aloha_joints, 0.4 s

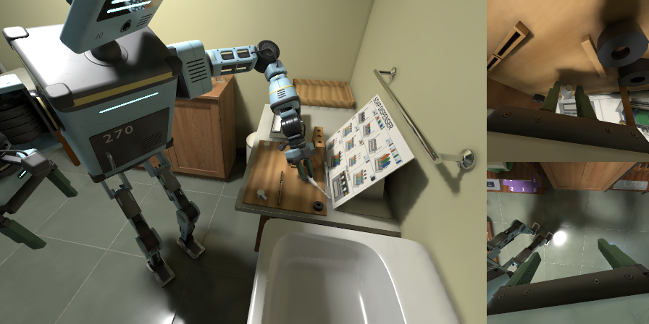R joints 121 70 -68 134 -73 99 -162, 363 -273 296, 10 12 -99, 75 -66 -1, 110. L joints -51 109 41 101 56 -19 42, 538 436 27, 58 -14 -80, 24 97 0, 29. Torso joints 399. Base. Camera 823 -210 657, -54 54 -64, 72 70 -1
[-0.881, 1.904, 0.708, 1.769, 0.970, -0.332, 0.736, 0.26, 2.113, 1.224, -1.182, 2.339, -1.276, 1.719, -2.833, 1.00, 0.399, 0.000, 0.000, 0.000]

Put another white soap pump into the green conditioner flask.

[-0.875, 1.902, 0.705, 1.771, 0.976, -0.335, 0.731, 0.06, 2.113, 1.225, -1.182, 2.339, -1.276, 1.719, -2.833, 1.00, 0.399, 0.000, 0.000, 0.000]
